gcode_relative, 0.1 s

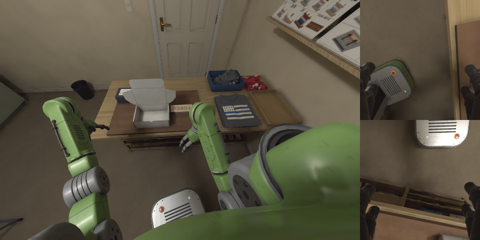R 337 -192 947, 0 0 -100, 0 100 0, 126, tips 18 -74 147, 18 74 147, -18 74 147, -18 -74 147. L 535 300 947, 0 0 -100, 89 -46 0, 126, tips 18 74 147, 18 -74 147, -18 -74 147, -18 74 147. Base. Camera 102 -24 1540, 56 -19 -81, -33 -94 0

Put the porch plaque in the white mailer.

T1 G91 G1 X-0.4 Y0.8 Z0.3
T2 G91 G1 X-0.5 Y0.8 Z0.0
M100 (base) 2.0 -2.0 0.2
